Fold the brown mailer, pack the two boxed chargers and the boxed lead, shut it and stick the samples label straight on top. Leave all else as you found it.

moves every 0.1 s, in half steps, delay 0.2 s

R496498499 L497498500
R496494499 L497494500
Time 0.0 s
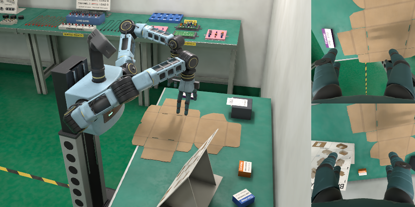C532 R528721605500600500539500592112t519434631i519566631m481566631r481434631e462680568 L522742703500600500461500408111t519566631i519434631m481434631r481566631e456683743

R496484499e501486501 L497482500e503484500
R497468500e501470501 L497466497e503468500
R499450499e501454504 L497450497e503452500
R497436497e501446507 L496436499e501446499
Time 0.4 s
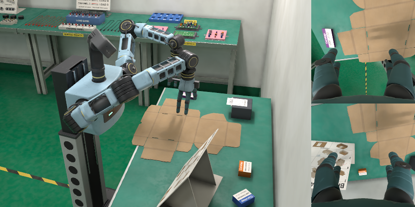C532 R528720605500600500539500592112t519434631i519566631m481566631r481434631e462680568 L522740703500600500461500408111t519566631i519434631m481434631r481566631e456683743

R496432499e501444507 L496434499e501444499
R496438499e501446504 L497438500e501444499
R497444500e501448501 L499442499e503446500
R499444499e501446501 L499444499e503446500
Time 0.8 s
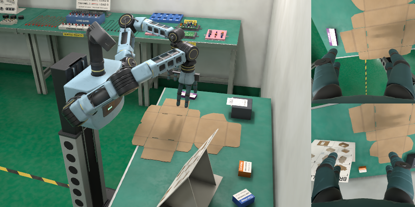C532 R528710605500600500539500592112t519434631i519566631m481566631r481434631e462671568 L521730703500600500461500408111t519566631i519434631m481434631r481566631e456674743

R497442497e500444503 L497442497e503444500
R496444499e501444501 L496444499e501444501
R496444499e501444501 L496444499e500444500
R496450499e501446499 L496450499e503444500
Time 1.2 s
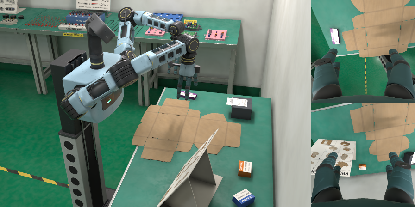C532 R528701605500600500539500592112t519434631i519566631m481566631r481434631e462662568 L522721703500600500461500408111t519566631i519434631m481434631r481566631e456665743

R496462499e503454497 L497462500e503452500
hold
hold
hold
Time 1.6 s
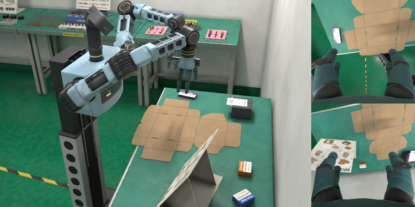C532 R528693605500600500539500592112t519434631i519566631m481566631r481434631e462653568 L522714703500600500461500408111t519566631i519434631m481434631r481566631e456656743

hold
B499501500
B496506500
L496496499 B491515501
B485525502
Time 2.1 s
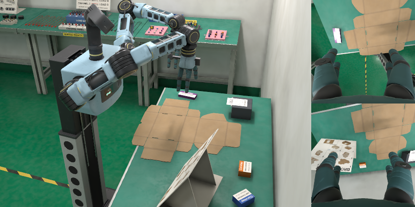C532 R528693605500600500539500592112t519434631i519566631m481566631r481434631e462652568 L522713703500600500461500408111t519566631i519434631m481434631r481566631e456655743

B480534503
B475542503
B472548503
B469552503
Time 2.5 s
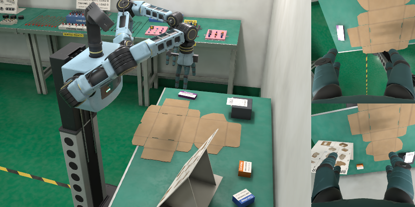C532 R527693616500600500539500592112t519434631i519566631m481566631r481434631e461652579 L519713714500600500462500408111t519566631i519434631m481434631r481566631e453655755

B467554504
B466555504
B467555504
B469552504
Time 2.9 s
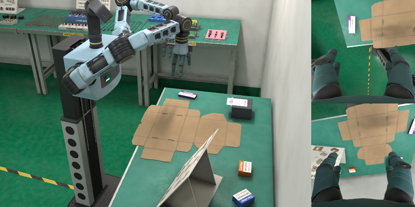C532 R523693644500600500538500593112t519434631i519566631m481566631r481434631e458652605 L515713742500600500463500407111t519566631i519434631m481434631r481566631e449655781

B471548504
B475543503
B479536502
B484527502
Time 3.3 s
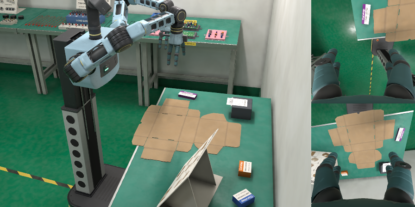C532 R519693672500600500536500593112t519434631i519566631m481566631r481434631e455652632 L510713770500600500464500407111t519566631i519434631m481434631r481566631e444654808

B489517501
B495508501
hold
hold
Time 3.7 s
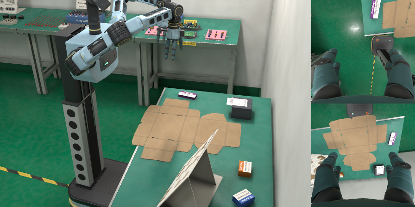C532 R517693687500600500536500593112t519434631i519566631m481566631r481434631e453652646 L507713785500600499464500407111t519566631i519434631m481434631r481566631e441654822

hold
hold
hold
hold
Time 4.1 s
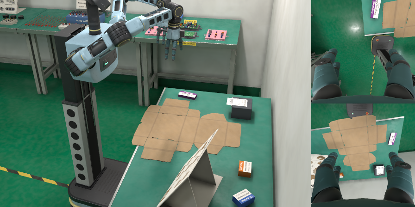C532 R517693686500600500536500593112t519434631i519566631m481566631r481434631e453652647 L507713784500600500464500407111t519566631i519434631m481434631r481566631e441654823

hold
hold
hold
hold
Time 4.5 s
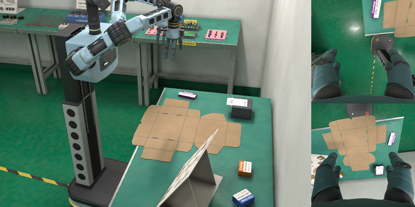C532 R517693687500600500536500593112t519434631i519566631m481566631r481434631e453652647 L507713785500600500464500407111t519566631i519434631m481434631r481566631e440655823

hold
hold
L496504493494498500500
L497512480484492504500
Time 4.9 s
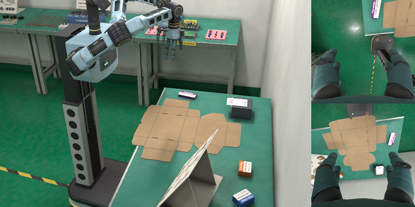C532 R517693687500600500536500593112t519434631i519566631m481566631r481434631e453652647 L507713785500600500464500407111t519566631i519434631m481434631r481566631e440655823

L497522463470486507500
L498532445453478513500
L498538425439470519500
L500538405424460526500e524562529
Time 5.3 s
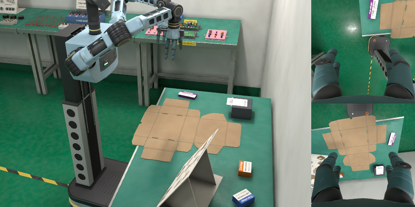C532 R517693686500600500536500593112t519434631i519566631m481566631r481434631e453652647 L507715782498600493468492406111t519566631i519434631m481434631r481566631e441656824

L506532388414450536500e531574531
L514524374406440548500e541586529
L525516365400432562500e548592525
L540512362402426577500e558596518
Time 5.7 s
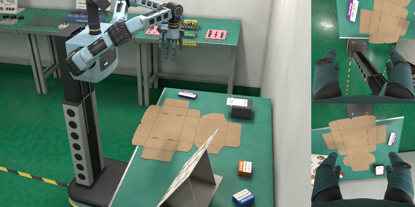C532 R517693687500600500536500593112t519434631i519566631m481566631r481434631e453652647 L507721767491589455490454412111t519566631i519434631m481434631r481566631e445665828

L552516366408420594500e568600508
L564530372418418610500e575596498
L571556379432418627500e585590485
L574594382449416641500
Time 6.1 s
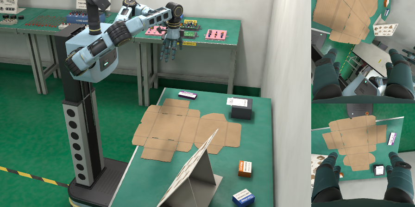C532 R517693687500600500536500593112t519434631i519566631m481566631r481434631e453652647 L512723747489553416537423447111t519566631i519434631m481434631r481566631e454680831

L574630387472410652500e594574461
L561652403497408649500e587556457
L540650427520410634500e577528455
L512636459538416616500e565508460
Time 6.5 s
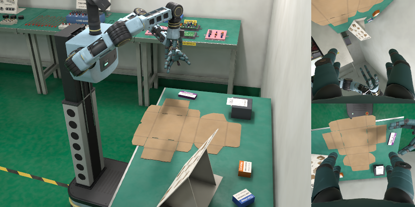C532 R517693687500600500536500593112t519434631i519566631m481566631r481434631e452652647 L526734725514515402596473509111t519566631i519434631m481434631r481566631e469694827

L483618489553426600500e553492465
L455602515562436588500
L430586535566448578500
L410570549569456570500
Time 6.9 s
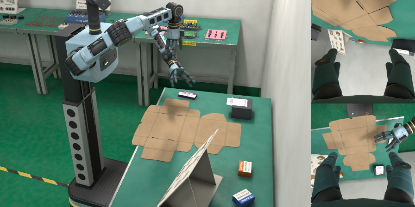C532 R517693687500600500536500593112t519434631i519566631m481566631r481434631e453651647 L533755716536541416582530549111t519566631i519434631m481434631r481566631e480698821

L400552562570464563500e535478473
L396534569570470554500
L399520575567478546500
L407506575563484539500
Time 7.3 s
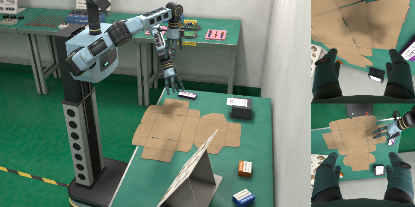C532 R517693687500600500536500593112t519434631i519566631m481566631r481434631e453652647 L520771724528584453543533584111t519566631i519434631m481434631r481566631e484696817

L420498570556488532500e524484479
L436490560547492524500e521484481
L451490547537494517500e518488484
L466490531526496511500e511492489
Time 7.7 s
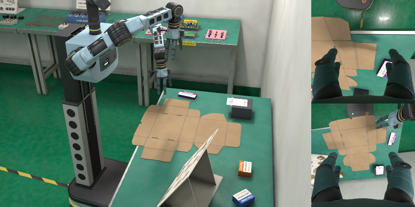C532 R517693687500600500536500593112t519434631i519566631m481566631r481434631e453652647 L505774737510599487527510596111t519566631i519434631m481434631r481566631e488693814

Le508496491
L492496506507500504500
hold
hold
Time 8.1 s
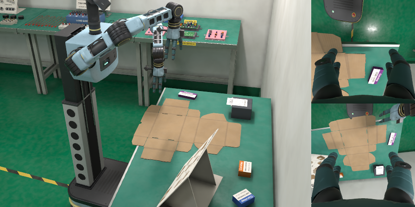C532 R517693687500600500536500593112t519434631i519566631m481566631r481434631e453651647 L498773743502600504524496597111t519566631i519434631m481434631r481566631e489692813

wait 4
L496498499
hold
hold
hold
R497526492540482502500 L496518499
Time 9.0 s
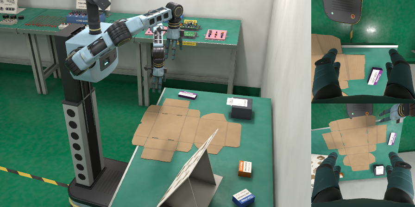C532 R517693687500600500536500593112t519434631i519566631m481566631r481434631e453651647 L498773744501600505524495597111t519566631i519434631m481434631r481566631e490692812

R497552483579464502500 L496534499
R501556470610460490500 L496532496
R507540459624472476500
R519512443625498458500
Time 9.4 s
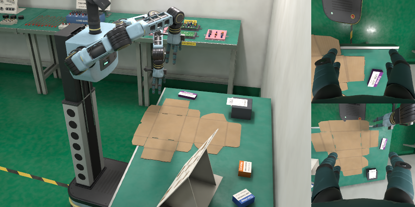C532 R517698687497597524525478594112t519434631i519566631m481566631r481434631e453654638 L498776744501600505524495597111t519566631i519434631m481434631r481566631e491692811

R533490423618524445500
R550482386603554438500
R561490347581578437500
R556526308547594443500
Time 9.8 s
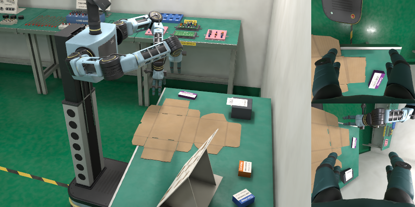C532 R521700681511566575511425565112t519434631i519566631m481566631r481434631e445674608 L498777743501600505524495597111t519566631i519434631m481434631r481566631e491693811

R540564287512598453500
R510604289476590465500
R487626308447576477500 L499500501
R469618346436554488500
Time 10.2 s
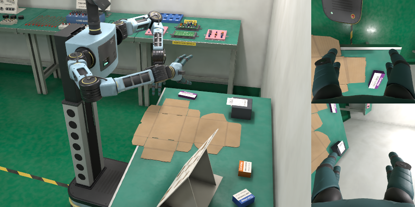C532 R532704649567527569504406533112t519434631i519566631m481566631r481434631e424691591 L498777743501600505524495597111t519566631i519434631m481434631r481566631e491693811

R462596384436536496500e453432496
R461580411442524502500e469446500
R462574421446518506500e472486497
R454582418439516513500e467528493
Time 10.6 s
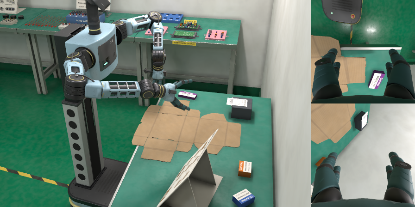C532 R529721626585537537511419557112t519434631i519566631m481566631r481434631e409686587 L497777743501600505524495597111t519566631i519434631m481434631r481566631e491693811

R428608402421518529500e456550491 Le503494497
R397634391411516548500e455548492
R363650402419512569500e463532498
R338654434439506586500e479512502
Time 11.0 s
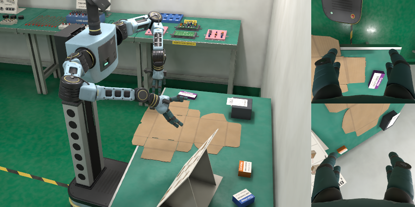C532 R520739609583555510524450583112t519434631i519566631m481566631r481434631e403687587 L498777743501600505524495597111t519566631i519434631m481434631r481566631e491693811

R316646479463498601500
R301630521486486609500
R290608555505476614500
R308594567517472603500 L499514501
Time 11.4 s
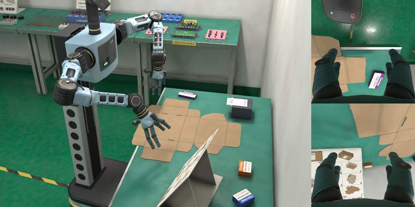C532 R494764599550585484538494592112t519434631i519566631m481566631r481434631e397691586 L498777743501600505524495597111t519566631i519434631m481434631r481566631e491692811

R368598555516478572500 L499552501
R430604532 L499584501e514544480
R473596513 L499590501
R492576506 L499574501499500499500
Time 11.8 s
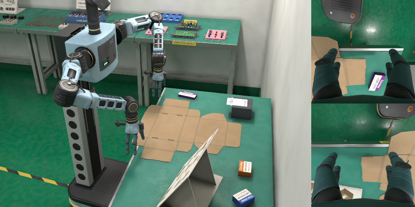C532 R465781607504600493526506596112t519434631i519566631m481566631r481434631e398692586 L497782743501600505524495597111t519566631i519434631m481434631r481566631e492693810

R496546504e517522503 L497546500
R494526503501500501500e509520503 L496524501
Re504510501 L496510501
hold
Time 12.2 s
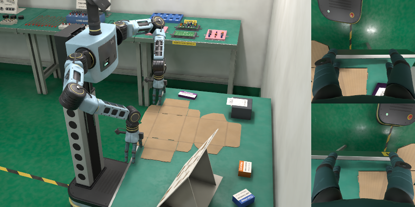C532 R464793608499600495524505597112t519434631i519566631m481566631r481434631e404697587 L498793743501600505524495597111t519566631i519434631m481434631r481566631e494699807

hold
hold
R497478503
R497454503
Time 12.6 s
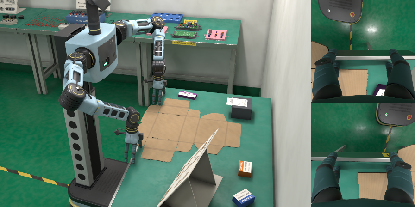C532 R463794608499600496525504597112t519434631i519566631m481566631r481434631e404698587 L498794743502600504524495597111t519566631i519434631m481433631r481566631e494700807

R496432504
R496428504
R496448504
Lm500501501
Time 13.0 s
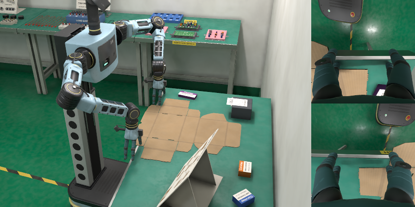C532 R463787609499600495524505597112t519434631i519566631m481566631r481434631e401696586 L498794743501600504524496597111t519566631i519434631m481434631r481566631e494700807

R499488501
hold
hold
hold
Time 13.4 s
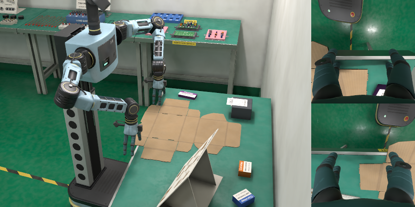C532 R463782609499600495524505597112t519434631i519566631m481566631r481434631e399695586 L498794743502600504524496597111t519566631i519434631m481434631r481566631e494700807

hold
hold
hold
R499498501 Lm500502500
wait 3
R500500511504496499500
R502504527514490497500
R505506549525480494500
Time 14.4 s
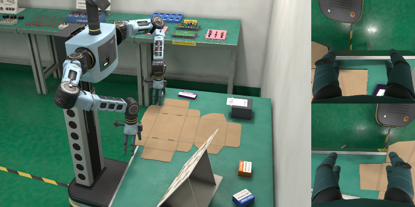C532 R463782609499600495524505597112t519434631i519566631m481566631r481434631e399695586 L498794743502600504524496597111t519566631i519434631m481434631r481566631e494700807

R511504572537472491500
R517500592546466484500e506502500
R525492609556462474500e506498500
R538480618565462463500e506498500
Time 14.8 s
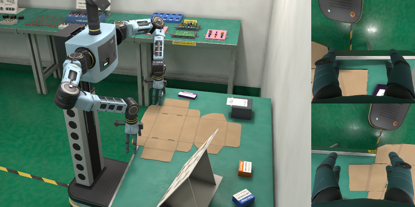C532 R464783618502600510513490599112t519434631i519566631m481566631r481434631e399695586 L497794743502600504524496597111t519566631i519434631m481434631r481566631e494700807

R552466621566466450500e503502500
R568452611563472436500e503504500
R586440590554484424500e503504500
R601436560542500415500e500508500
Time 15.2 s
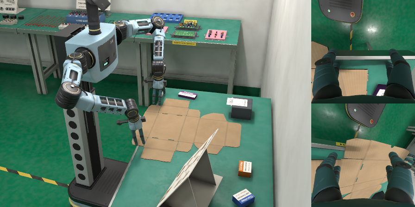C532 R471779638515588544487457590112t519434631i519566631m481566631r481434631e400695586 L498794743502600504524496597111t519566631i519434631m481434631r481566631e494700807

R612438520523516413500e503506500
R611454475502532418500e504510501
R602476430479546430500
R588502390457560447500e504512501
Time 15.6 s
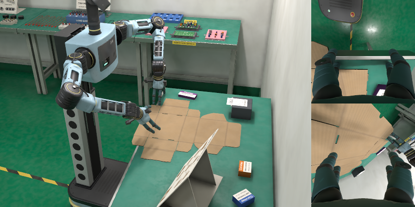C532 R488769648549562562464450579112t519434631i519566631m481566631r481434631e401696586 L497794743502600504524496597111t519566631i519434631m481434631r481566631e494700807

R564518364439570471500e504512501
R527536350426574501500e507510501 Lm500502501
R480554352430572535500e507508501
R442560368447564557500e503502500
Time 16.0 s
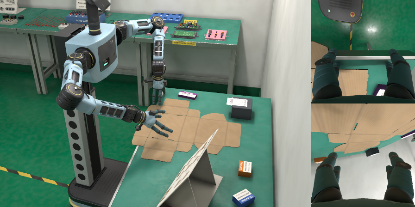C532 R503767633579551535476474593112t519434631i519566631m481566631r481434631e402697586 L497794743502600504524496597111t519566631i519434631m481434631r481566631e494700807

R413558395470554571500e500498500
R396550423487546577500e500494500 Lm500502502
R388540452499536578500e496492499
R387530479509526576500e496492499
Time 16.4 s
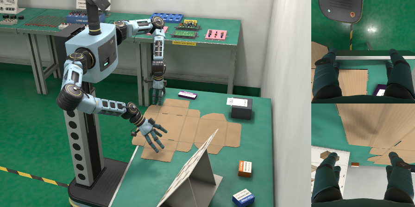C532 R498776609568572487514505599112t519434631i519566631m481566631r481434631e401698586 L498794743502600504524496597111t519566631i519434631m481434631r481566631e494700807

R391520500516516569500
R400510517520508562500
R414502525522504555500 Lm500502500
R428496528522502546500
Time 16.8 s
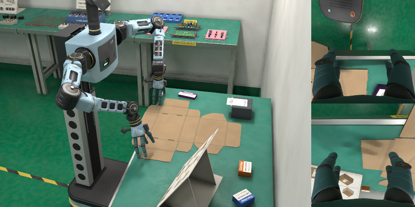C532 R477782604527594481527511596112t519434631i519566631m481566631r481434631e400697586 L497794743502600504524496597111t519566631i519434631m481434632r481566631e494700807

R445492525519500535500
R461492520514498525500
R476494513 L499502501
R487498507
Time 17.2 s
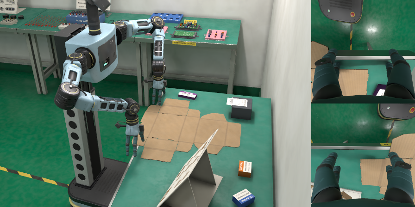C532 R466782608504600492526507596112t519434631i519566631m481566631r481434631e399696586 L498794743501600504524496597111t519566631i519434631m481434631r481566631e494700807

hold
hold
hold
R497544500501500501500
R496582501
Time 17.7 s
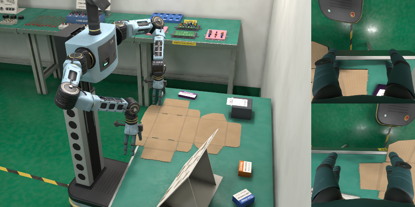C532 R464782609499600495525505597112t519434631i519566631m481566631r481434631e399696586 L497794743502600504524496597111t519566631i519434631m481434631r481566631e494700807

R496584501
R497556503 L500502500
R500524508500500500500 L497502494
R503508517 L497504489503502500500
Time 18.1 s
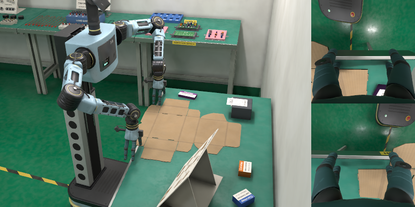C532 R463791609498600495525505597112t519434631i519566631m481566631r481434631e403698587 L498794743502600504524496597111t519566631i519434631m481434631r481566631e494700807

R502506518 L497504486m500501500
R503504517 L497504489
R502500513m500505498 L497500492m500497499
R500496511497500503500i500505498m500507498 L500494494m500494498
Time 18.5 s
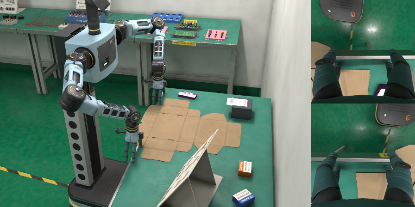C532 R464794611499600496525504597112t519434631i519564632m481562632r481434631e404699587 L497794742502600504525496597111t519566631i519435632m481438632r481566631e495700806

R493494510497504503500m500509497 L506494494503504500500i500495498m500492498
R485494510497506500500i500508497m500509497 L515494493503508500500i500493498m500493498
R473496513499512501500i500509496m500510496 L525496488501512499500i500492497m500492497
R466498515500514500500i500510496m500511496 L534498485500514500500i500491496m500490496
